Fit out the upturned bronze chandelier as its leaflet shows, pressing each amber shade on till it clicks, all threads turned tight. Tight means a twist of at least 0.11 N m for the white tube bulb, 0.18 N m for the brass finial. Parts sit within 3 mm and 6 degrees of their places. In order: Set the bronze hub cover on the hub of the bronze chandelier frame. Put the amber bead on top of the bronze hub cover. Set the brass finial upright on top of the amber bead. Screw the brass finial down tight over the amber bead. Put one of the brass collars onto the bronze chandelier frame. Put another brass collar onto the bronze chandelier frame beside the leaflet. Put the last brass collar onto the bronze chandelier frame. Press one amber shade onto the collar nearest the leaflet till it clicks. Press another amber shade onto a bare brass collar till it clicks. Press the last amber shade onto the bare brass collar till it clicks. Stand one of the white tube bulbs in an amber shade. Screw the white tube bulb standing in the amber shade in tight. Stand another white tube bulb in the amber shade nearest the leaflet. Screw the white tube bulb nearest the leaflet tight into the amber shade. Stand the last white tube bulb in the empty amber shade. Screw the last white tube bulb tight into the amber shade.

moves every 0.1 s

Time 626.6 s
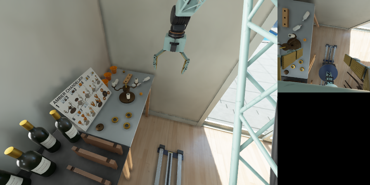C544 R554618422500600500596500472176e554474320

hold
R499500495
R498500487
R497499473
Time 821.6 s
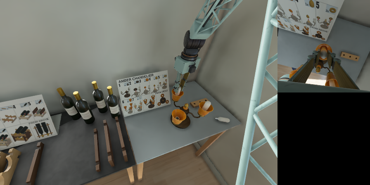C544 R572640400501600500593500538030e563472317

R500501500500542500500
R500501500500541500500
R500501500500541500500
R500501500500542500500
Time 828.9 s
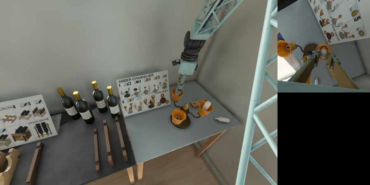C544 R572641400500600500533500594030e564472318

R500500500500541500500
R500500500500541500500
R500500500500541500500
R500500500500540500500
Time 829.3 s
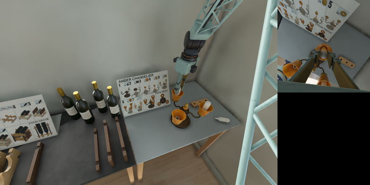C544 R572641400500600500581500559030e564472318

R500500500500540500500
R500500500500541500500
R500500500500541500500
R500500500500541500500
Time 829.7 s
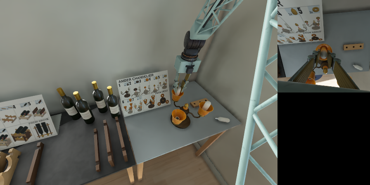C544 R572641400500600500600500503030e564473318

R500500500500541500500
R500500500500541500500
R500500500500542500500
R500500500500543500500
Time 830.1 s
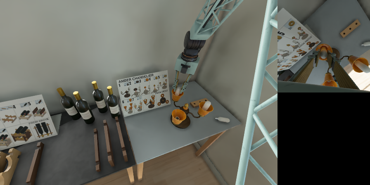C544 R572641400500600500583500444030e564473318

R500500500500543500500
R500500500500542500500
R500500500500542500500
R500500500500542500500
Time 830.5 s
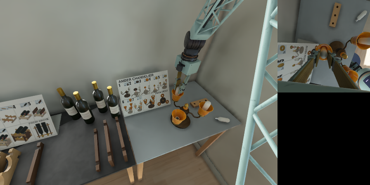C544 R572641400500600500535500406030e564473318

R500500500500542500500
R500500500500543500500
R500500500500543500500
R500500500500542500500
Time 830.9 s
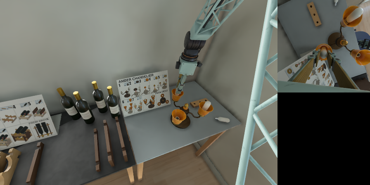C544 R572641400500600500473500404030e564473318

R500500500500541500500
R500500500500540500500
R500500500500540500500
R500500500500541500500
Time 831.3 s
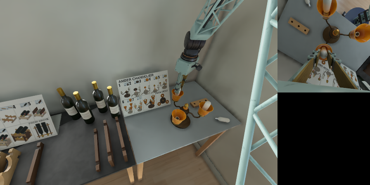C544 R572641400500600500423500436030e564472318

R500500500500541500500
R500500500500541500500
R500500500500533500500
R500500500500517500500
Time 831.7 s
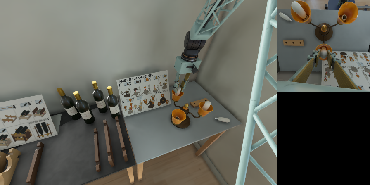C544 R572641400500600500401500483030e564473318

R500500500500505500500
hold
hold
R500500500500500500510
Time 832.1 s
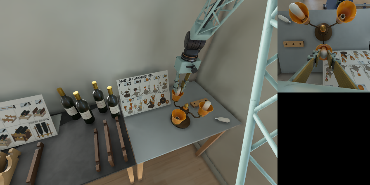C544 R572641400500600500401500484030e564473318

hold
hold
hold
R500500500500492500500
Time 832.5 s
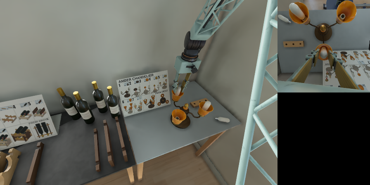C544 R572641400500600500401500483041e564473318

R500500500500476500500
R500500500500464500500
R500500500500460500500
R500500500500459500500
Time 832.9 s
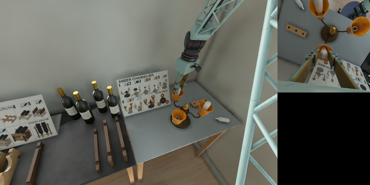C544 R572641400500600500422500437041e564473318

R500500500500459500500
R500500500500459500500
R500500500500459500500
R500500500500459500500
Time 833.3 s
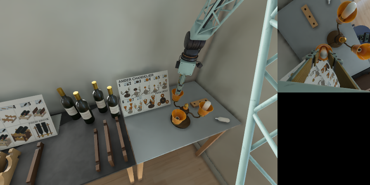C544 R572641400500600500473500404041e564473318

R500500500500459500500
R500500500500458500500
R500500500500458500500
R500500500500458500500
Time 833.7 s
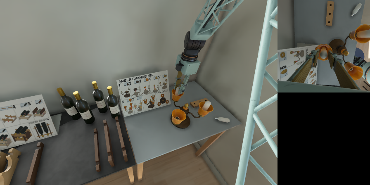C544 R572641400500600500533500406041e564473318

R500500500500457500500
R500500500500457500500
R500500500500458500500
R500500500500458500500
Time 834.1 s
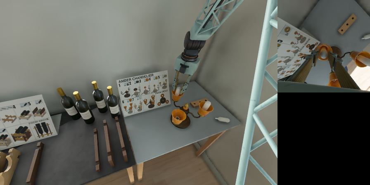C544 R572641400500600500583500444041e564473318

R500500500500458500500
R500500500500458500500
R500500500500459500500
R500500500500459500500
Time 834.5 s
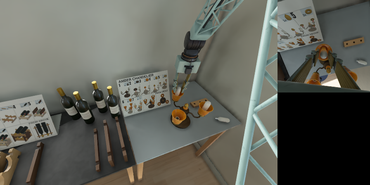C544 R572641400500600500600500502041e564473318

R500500500500459500500
R500500500500459500500
R500500500500460500500
R500500500500460500500
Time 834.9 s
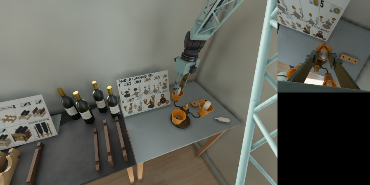C544 R572641400500600500581500558041e564473318

R500500500500459500500
R500500500500459500500
R500500500500459500500
R500500500500459500500
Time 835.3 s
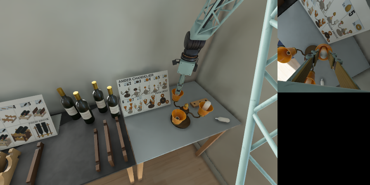C544 R572641400500600500533500594041e564473318

R500500500500459500500
R500500500500460500500
R500500500501470500500
R500500500501486500500
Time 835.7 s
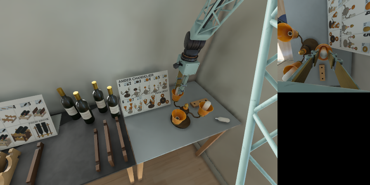C544 R572641400500600500484500599041e564472318

hold
R500500500500501500487
hold
hold
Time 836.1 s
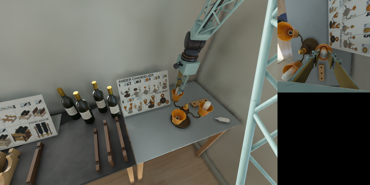C544 R572641400500600501484499599031e564472318

hold
hold
R500501500500510500500
R500501500500526500495
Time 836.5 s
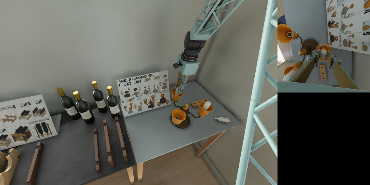C544 R572641400500600501495499600031e564472318

R500501500500538500500
R500501500500541500500
R500501500500541500500
R500501500500541500500
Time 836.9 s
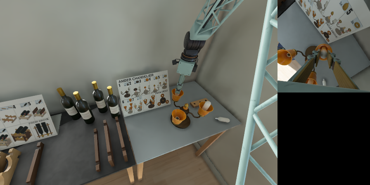C544 R572641400501600500552499585030e564472318

R500501500500541500500
R500501500500540500500
R500501500500540500500
R500501500500541500500
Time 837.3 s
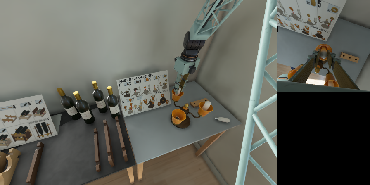C544 R572641400501600500591499541030e563473318

R500501500500541501500
R500501500500541500500
R500501500500541500500
R500501500500541500500
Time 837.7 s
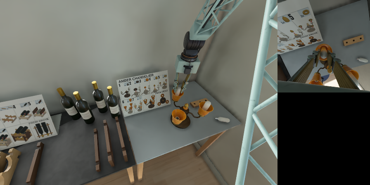C544 R572641400500600500598499481030e563473318

R500501500500542500500
R500501500500542500500
R500501500500542501500
R500501500500542500500
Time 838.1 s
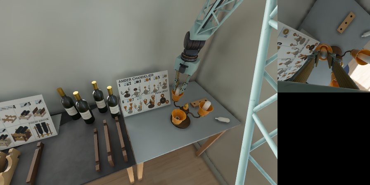C544 R572642400500600499569500427030e564473318

R500501500500542500500
R500501500500543500500
R500501500500543500500
R500501500500542500500
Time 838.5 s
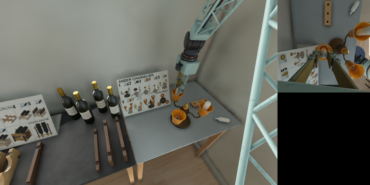C544 R572642400500600500513500401030e564473319

R500501500500542500500
R500501500500542500500
R500501500501541500500
R500501500500541500500
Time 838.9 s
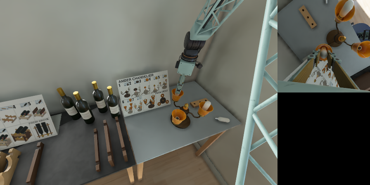C544 R572642400500600500453500411030e564473318

R500501500500541500500
R500501500500541500500
R500501500500541500500
R500501500500541500500
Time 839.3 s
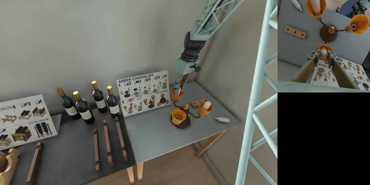C544 R572642400500600500411500454030e564473318

R500501500500539500500
R500501500500527500500
hold
R500501500500502500500
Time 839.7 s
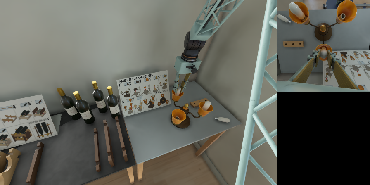C544 R572642400500600500401500484030e564473318

hold
R500501500500500500510
hold
hold
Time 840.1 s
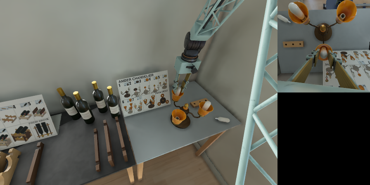C544 R572642400500600500401500485041e564473318

hold
R500499500500498500500
R500499500500486500500
R500500500500471500500
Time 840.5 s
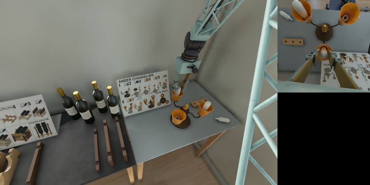C544 R572642400500600500404500471041e564473318

R500500500500461500500
R500500500500459500500
R500500500500459500500
R500500500500459500500
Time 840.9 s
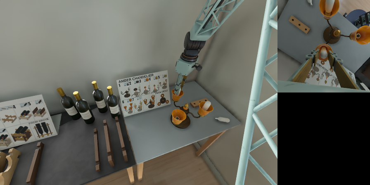C544 R572642400500600500438500422041e564473319

R500500500500458500500
R500500500500458500500
R500500500500458500500
R500500500500458500500
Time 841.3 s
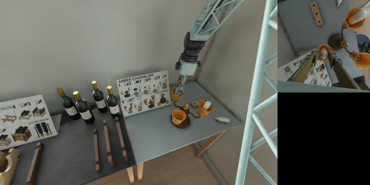C544 R572642400500600500495500400041e564473319

R500500500500458500500
R500500500500458500500
R500500500500457500500
R500500500500457500500
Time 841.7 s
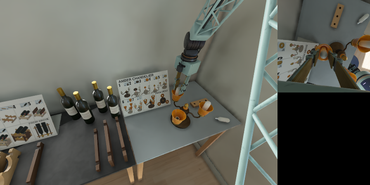C544 R572642400500600500555500416041e564473319

R500500500500458500500
R500500500500458500500
R500500500500458500500
R500500500500458500500
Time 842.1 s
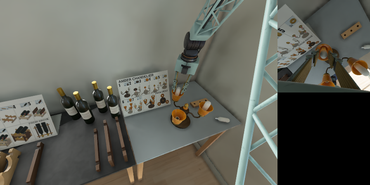C544 R572642400500600500593500464041e564473318

R500500500500458500500
R500500500500458500500
R500500500500458500500
R500500501500459500500
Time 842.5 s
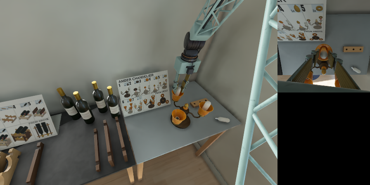C544 R572642400500600500597500525041e564473318

R500500500500459500500
R500500500500459500500
R500500500500459500500
R500500500500459500500
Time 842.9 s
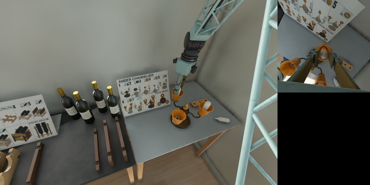C544 R572642400500600500565500576041e564473318

R500500500500460500500
R500500500500460500500
R500500500500459500500
R500500500500459500500
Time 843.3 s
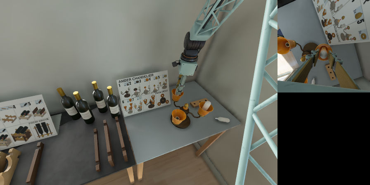C544 R572642400500600500510500599041e564473318

R500500500500465500500
R500500500500480500500
R500500500500493500500
hold
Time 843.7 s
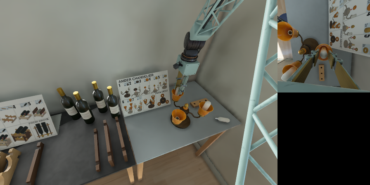C544 R572642400500600500484500599041e564473318

R500500500500501500487
hold
hold
hold
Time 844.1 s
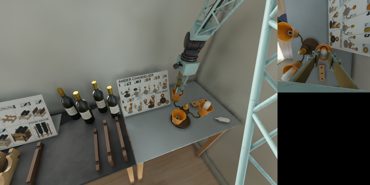C544 R572642400500600500485500599031e564473319

hold
hold
R500500500500505500495
R500500500500520500500
R500500500500534500500
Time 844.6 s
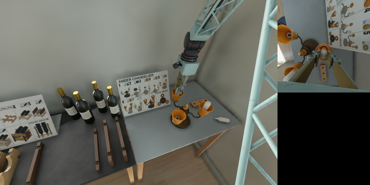C544 R572642400500600500497500600030e564473318

R500500500500540500500
R500500500500541500500
R500500500500541500500
R500500500500540500500
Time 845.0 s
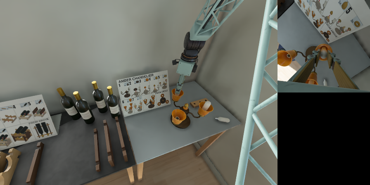C544 R572642400500600500554500584030e564473318

R500500500500540500500
R500500500500541500500
R500500500500541500500
R500500500500541500500
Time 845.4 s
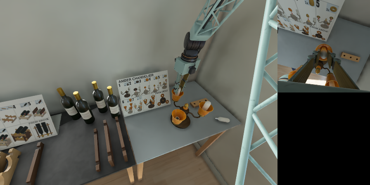C544 R572642400500600500592500539030e564473319

R500500500500541500500
R500500500500541500500
R500500500500541500500
R500500500500541500500
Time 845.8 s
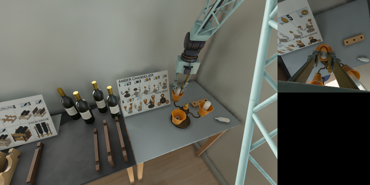C544 R572642400500600500598500479030e564473319

R500500500500542500500
R500500500500542500500
R500500500500542500500
R500500500500542500500
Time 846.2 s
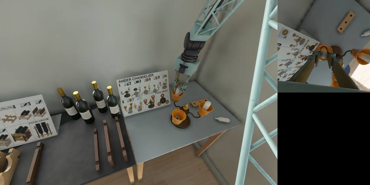C544 R572642400500600500567500426030e564473319

R500500500500543500500
R500500500500543500500
R500500500500542500500
R500500500500542500500
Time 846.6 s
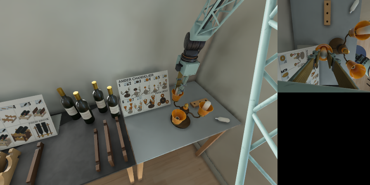C544 R572642400500600500511500401030e564473319

R500499500500542500500
R500499500500542500500
R500499500500541500500
R500499500500541500500
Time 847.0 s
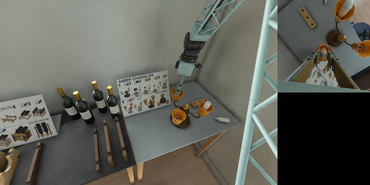C544 R572642400500600500452500412031e564473319

R500500500500542500500
R500500500500543500500
R500500500500542500494
R500500500500542500500
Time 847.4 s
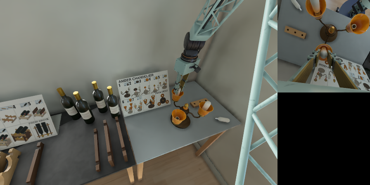C544 R572642400500600500411500455031e564473319

R500500500500535500500
R500500500500519500500
R500500500500506500500
hold
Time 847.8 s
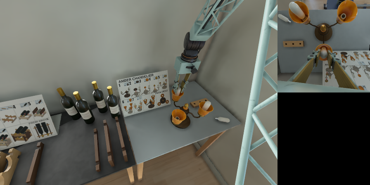C544 R572642400500600500401500484030e564473319

hold
hold
hold
R500500500500501500512
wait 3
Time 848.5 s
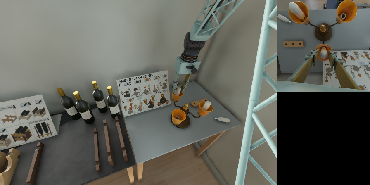C544 R572642400500600500401500484043e564473319

hold
hold
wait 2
R500491500
R500482500
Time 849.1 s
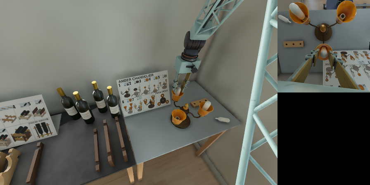C544 R572640400500600500401500485043e564472318

R500474500
R500474500
R500476500500495500500
R501479499500489500505
